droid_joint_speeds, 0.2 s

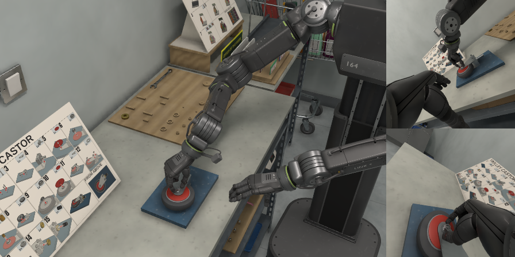R joints 39 41 -40 74 23 -67 56, 619 -380 72, 0 -1 -100, 84 -54 0, 8, tips 10 24 105, 16 53 106, 6 37 59, -8 34 53, -18 34 48. L joints 75 1 -103 56 104 -18 -23, 589 -168 116, 12 -27 -96, -41 87 -29, 81, tips 13 10 103, 18 -89 104, 3 -90 105, -11 -90 102, -24 -88 86. Torso joints 834. Base. Camera 1316 100 938, -68 -41 -61, -52 85 0

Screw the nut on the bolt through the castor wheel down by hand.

[0.00, 0.00, 0.00, 0.00, 0.00, 0.00, 0.00, 1.00, -0.022, 0.022, -0.002, 0.018, -0.023, -0.002, 0.000, 0.000, 0.000, 0.000, 0.000, 0.000, 0.000, 0.000, 0.000, 0.00, 0.00, 0.00, 0.00, 0.00, 0.00, 0.00, 0.00, 0.000, 0.000, 0.000, 0.000, 0.000, 0.000, 0.000, 0.000, 0.000, 0.000, 0.000, 0.000, 0.000, 0.000, 0.000, 0.000, 0.000, 0.000, 0.00]
